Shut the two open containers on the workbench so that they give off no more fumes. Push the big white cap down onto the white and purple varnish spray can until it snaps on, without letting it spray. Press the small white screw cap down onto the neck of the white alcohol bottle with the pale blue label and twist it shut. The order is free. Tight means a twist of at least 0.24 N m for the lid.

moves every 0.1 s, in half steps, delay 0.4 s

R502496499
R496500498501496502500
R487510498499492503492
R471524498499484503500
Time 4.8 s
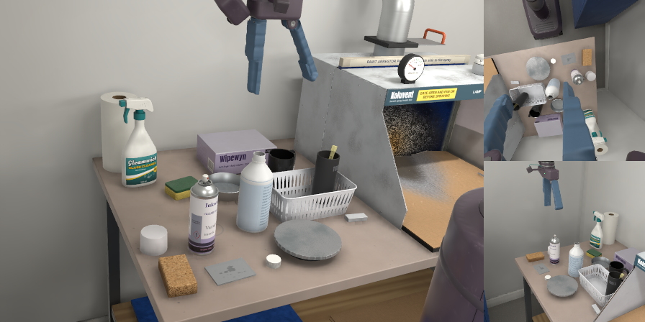C524 R516570496501600499409500459116e554466459

R455540498502476503490
R444556496503468505500
R434570494504462507492
R432576495504460507500
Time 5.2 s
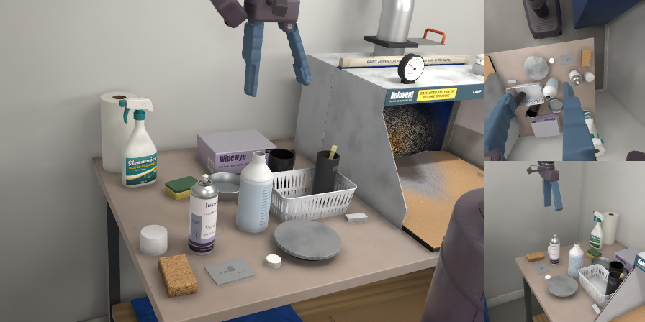C524 R512573496500600499412499453108e551468460

R434580494504458507493
R433582497505458509500
R436584498506458510496
R442586497506458510500
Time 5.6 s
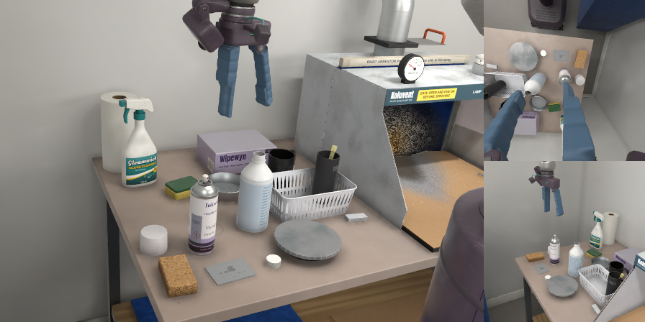C524 R499587495497600500428498431093e539480461

R444588496508458509500
R445588497507460508500
R450590497507462508500
R453590499507470508500
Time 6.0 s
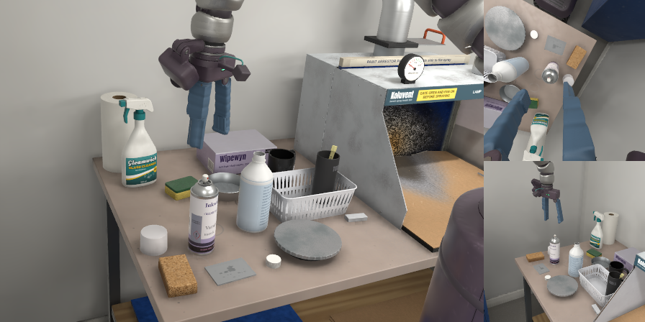C524 R484606495492600500454496411082e528496462

R459594496507478508500
R460594498506486506500
R466596497
R477596497e474600492
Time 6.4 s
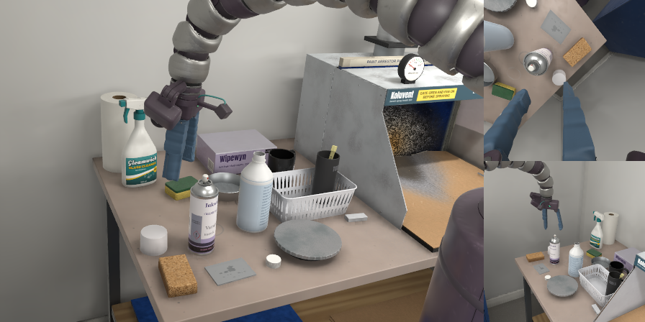C524 R473627494489599500480498402082e518514462

R483582498
R491560501503500505500
R500544500
R502520499
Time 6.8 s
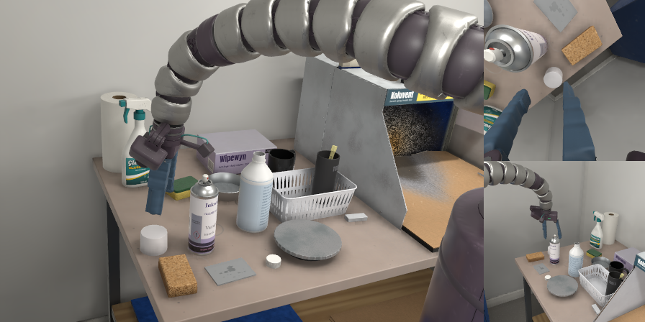C524 R465648494488599501487499401082e511536461

hold
hold
hold
hold
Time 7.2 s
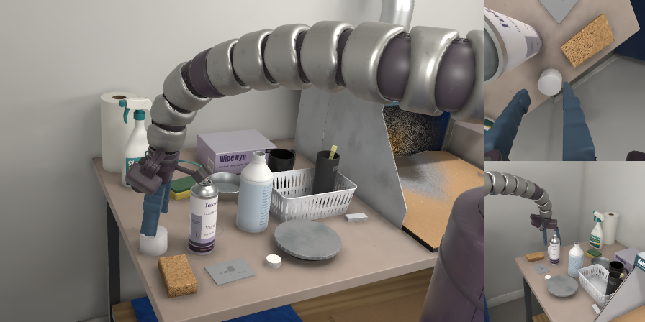C524 R463659494486599502487500401082e510546461

hold
hold
R504494500
R504492500
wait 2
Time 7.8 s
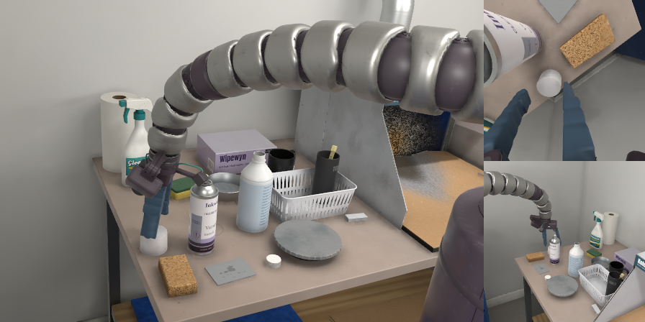C524 R463659494486599502487500401082e510546461

hold
R501506502
R501518502500500500497
R499534503
R498542501
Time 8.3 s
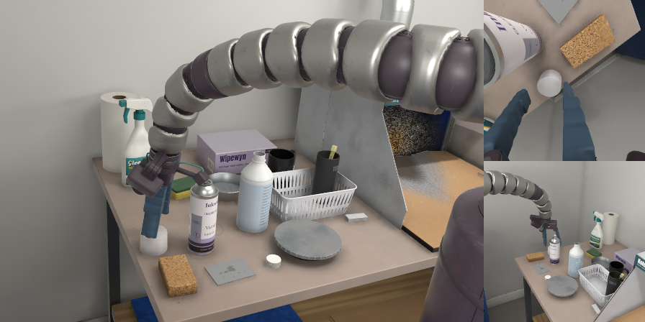C524 R463659494486599502487500401082e510545461

R498542501
R501534502
R501524502
R499508503501500502477e505512509
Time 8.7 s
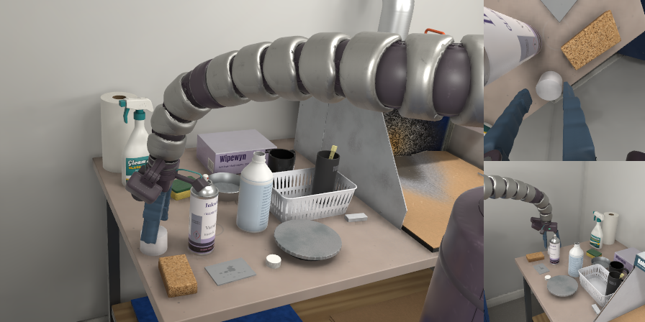C524 R463666495487599502487500401079e510554461

R504502502e504508511
R504498507e505510509
R503496505e504510507
Re503506501
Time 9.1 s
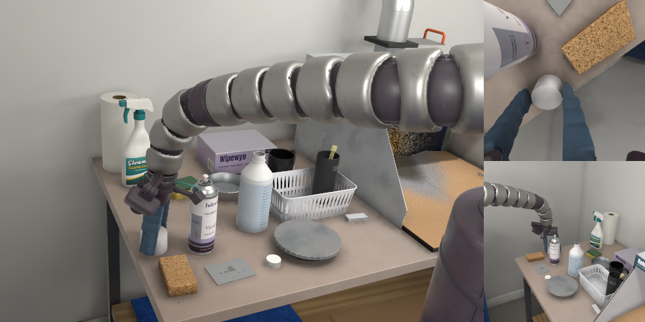C524 R462672496487599502487500401078e510561462

R502496499
hold
R502496499500500500495
hold
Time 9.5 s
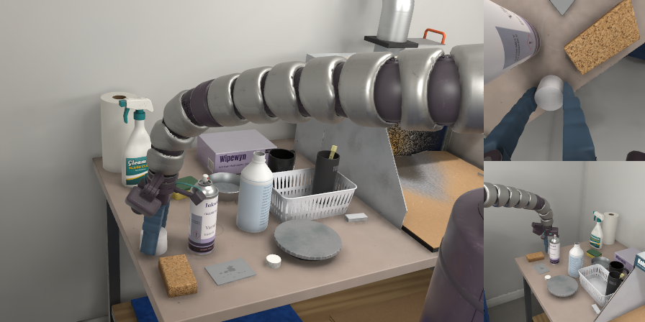C524 R463672497486599502487500401059e511561463

hold
R503484501
R503468501
R504446500
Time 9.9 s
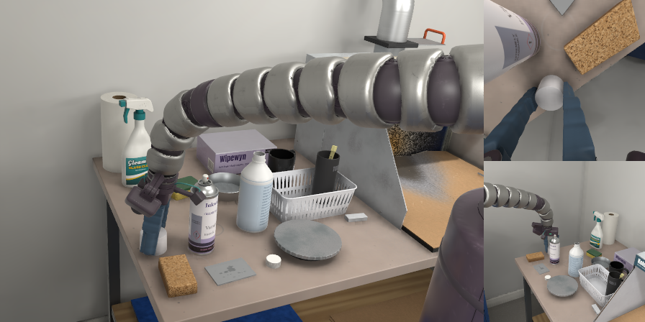C524 R462672497487599502487500401058e511561463

R504426500
R506412499499498498500
R504396502
R508394502497498499500
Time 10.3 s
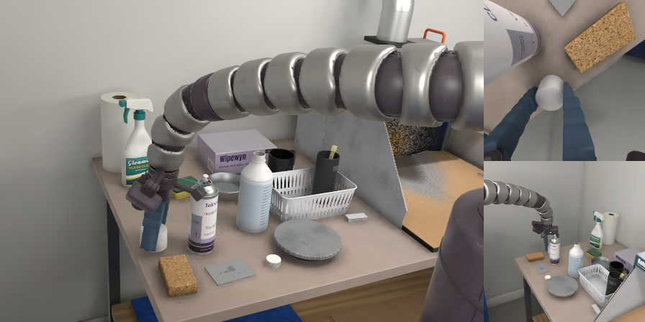C524 R463666497486599502487501401057e511553463

R511392503
R515392503499498498500
R520396502
R532398502498498497500
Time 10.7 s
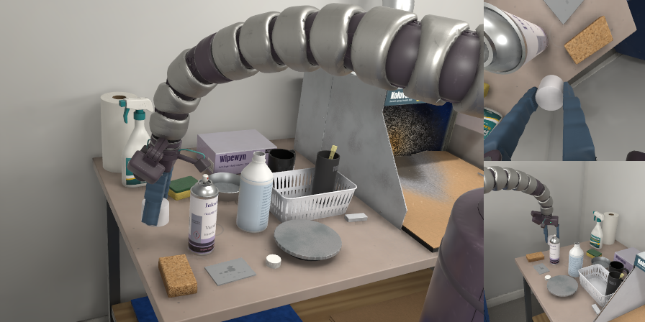C524 R464646497485599502488500401057e513533464

R544404504
R564424507499498498500
R581450508499496498500
R584478509
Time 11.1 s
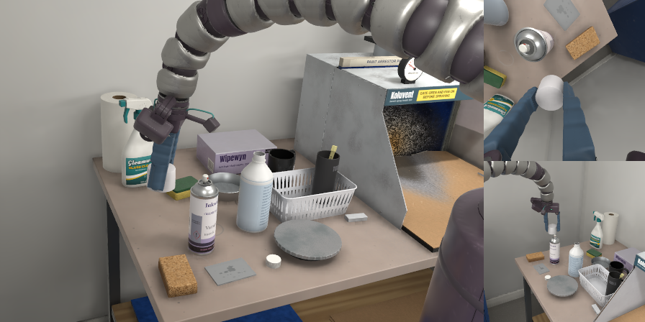C524 R468624497485599502489501401057e518513463

R575502509
R554512505
R534508506499500498500
R517504502
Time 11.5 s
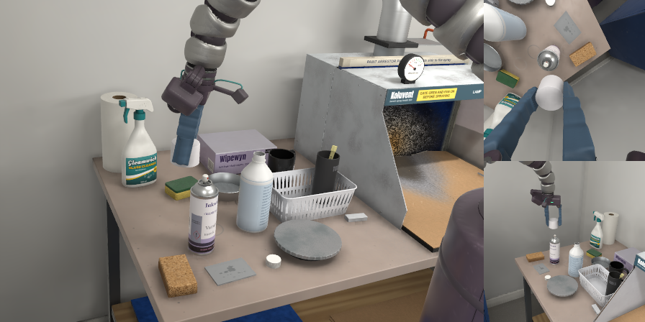C524 R483613499485599502491501400057e530498466

R509500499
R503498498
hold
hold
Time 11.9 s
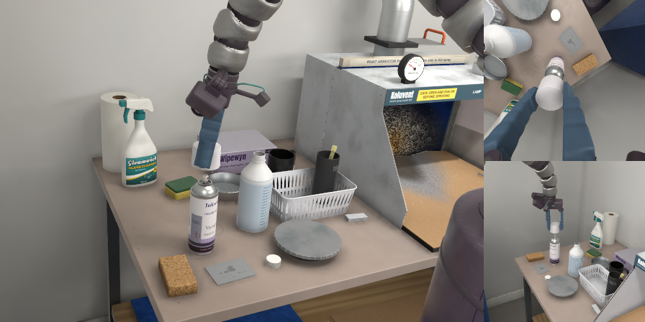C524 R492615500486599501491500400057e535497468

hold
hold
R503496498
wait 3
R501506497
R501516497
R501526497
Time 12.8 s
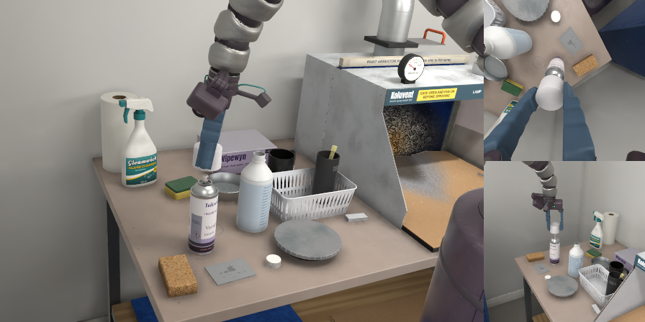C524 R492615499486599501491500400057e535497468

R501530497
R501534497
R502536496
R503532498
R502528499
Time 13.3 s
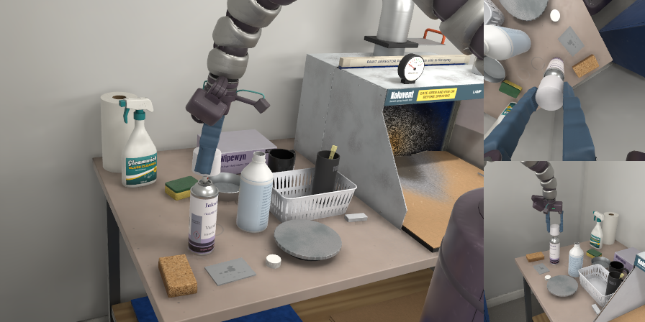C524 R491620499486599501491500400057e533502469

R502520499
R502510499
R502508499
R502512499
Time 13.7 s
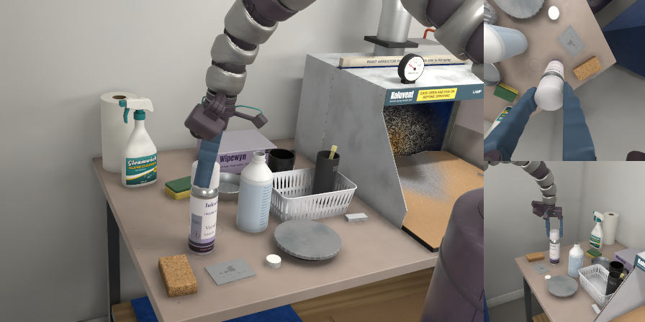C524 R491628499486599501491500400060e532508470

R502516499500500500490
R503520501
R501520502
hold
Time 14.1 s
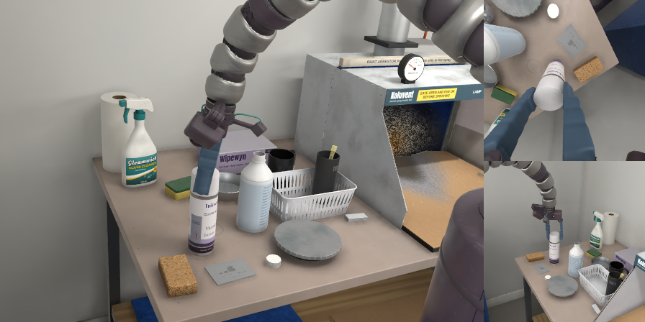C524 R491631499486599502491500400061e531509470

R503512501
R503502501
R503494501
R503486501
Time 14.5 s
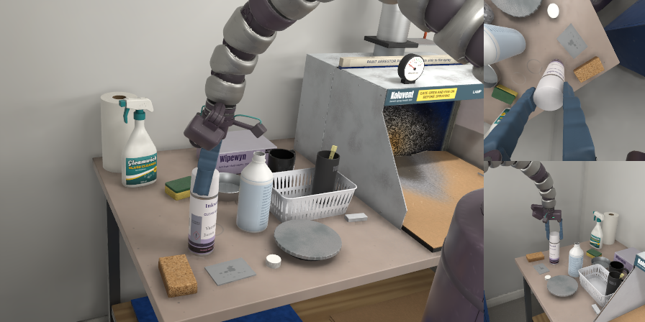C524 R491631499486599502491501400062e531510470

hold
R503488498
R503492498
hold
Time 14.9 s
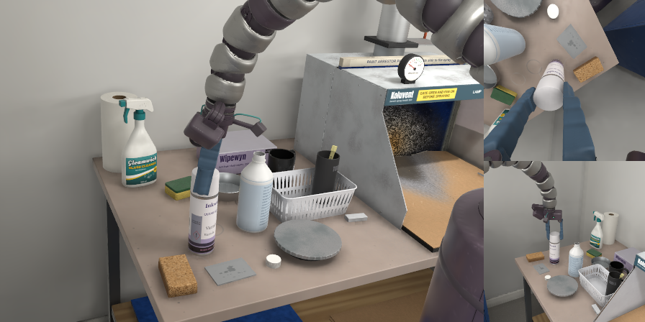C524 R491631499486599501491499400062e531509470

hold
R502500499
R502504499
R502502499
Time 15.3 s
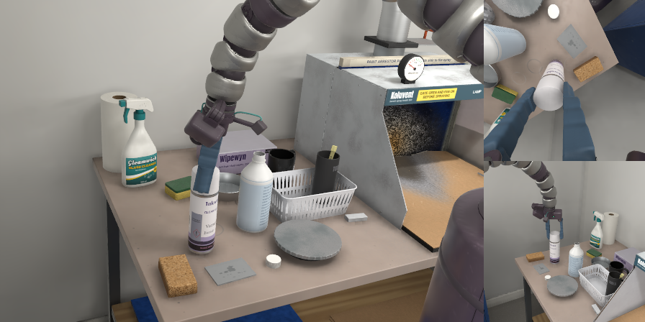C524 R491630499486599501491500400062e532508470

R503496498500500500517
hold
hold
hold
hold
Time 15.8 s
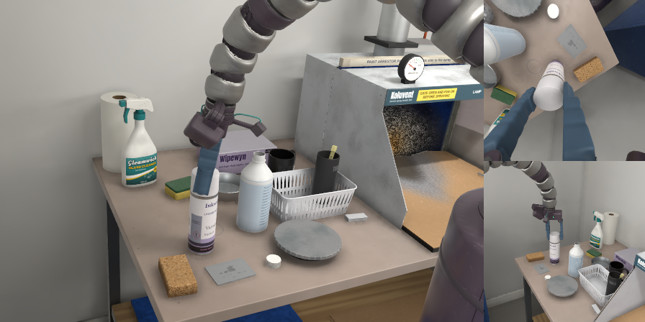C524 R491631499486599501491500400062e531509470

R502490496
R501478495
R503454494
R503436494
R502436496
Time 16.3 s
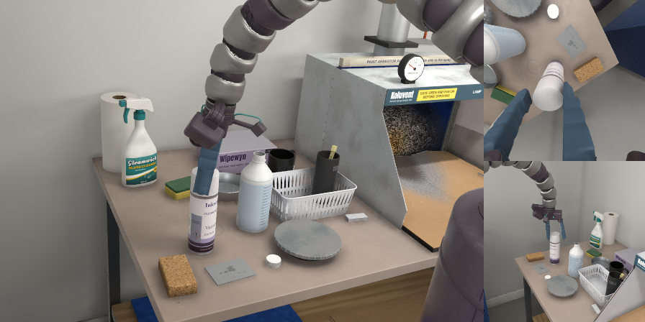C524 R491631499486599501491500400079e531509470

R502448499
R504472500
hold
hold
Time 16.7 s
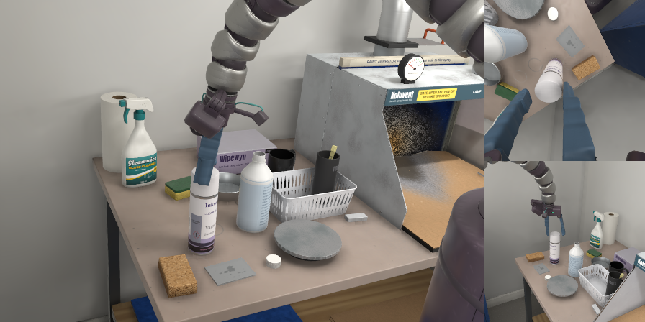C524 R491621497486599501491500400079e534500467

hold
R512492497500496500500
R527488496502492499493
R549490492503486498500
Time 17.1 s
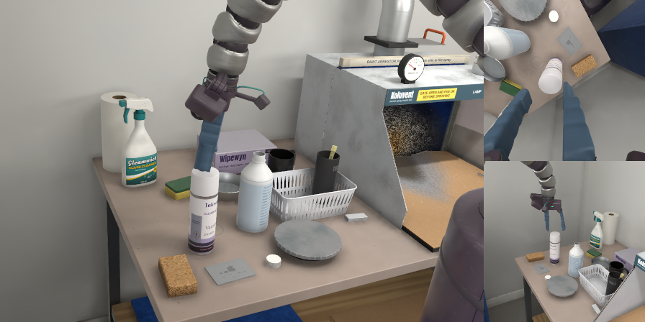C524 R491616498486599501491500400079e534498467

R567498491502480496491
R579516489501476495500
R586534489501474495494e549510520
R589550485502472492500e545526525
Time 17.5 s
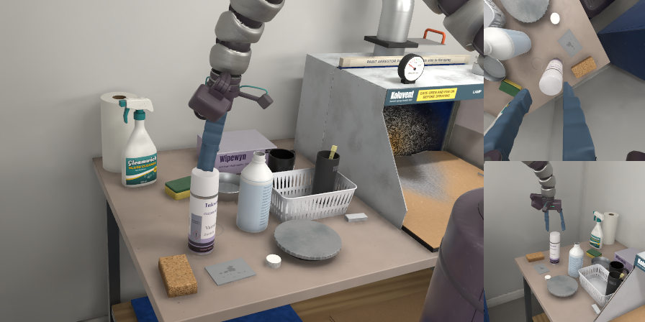C524 R495615497487599501496501400072e538495467

R579558489503470494496e534532522
R576566488502470492500
R569570492502472492500
R562574491500472493500
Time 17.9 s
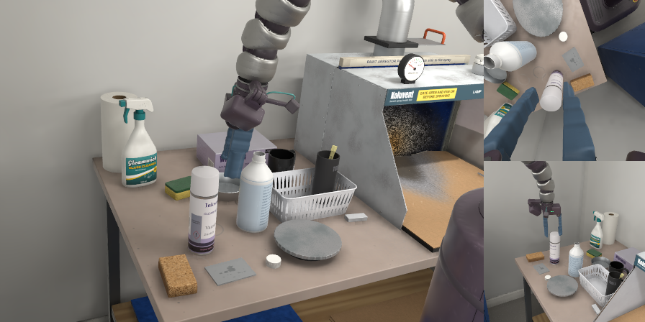C524 R512621494489599501515502401060e549496471

R559578491501472495500
R552578493504472495500
R546584492503472494500
R534578494501474495500
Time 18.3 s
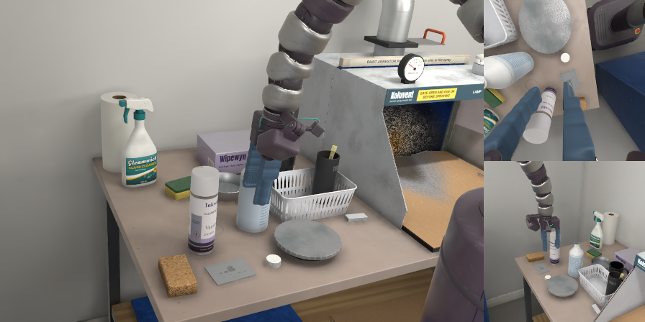C524 R528637492494600500537502407056e553506476

R523564496502478496500
R512546497502484499500
R504528500502490499500
R502512499
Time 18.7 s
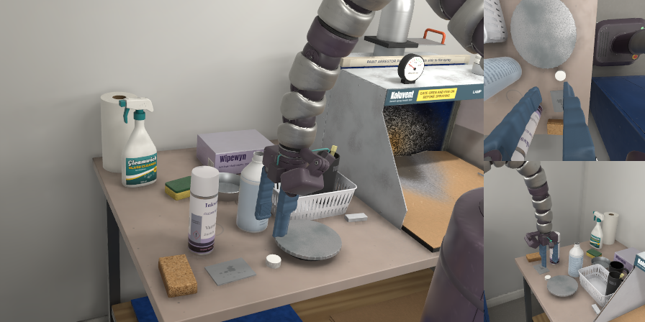C524 R538655491498600499556501417056e554521480

hold
hold
hold
R502508499500500500497
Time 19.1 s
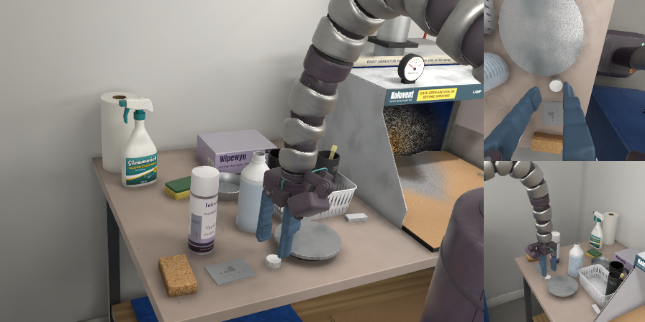C524 R541665490500600499565500424056e552529481

R501522497
R497532499
R494534501
R495526503
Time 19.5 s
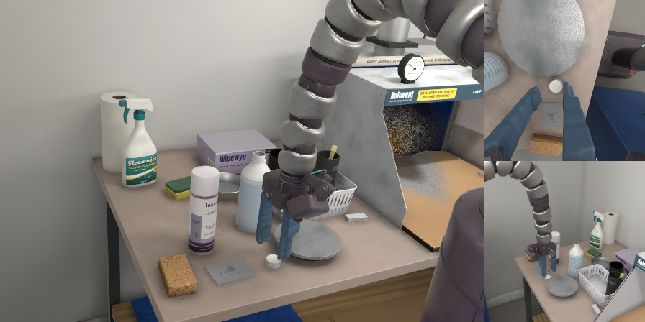C524 R541665490500600500565500424056e552529481

R499514503
hold
hold
R502498499
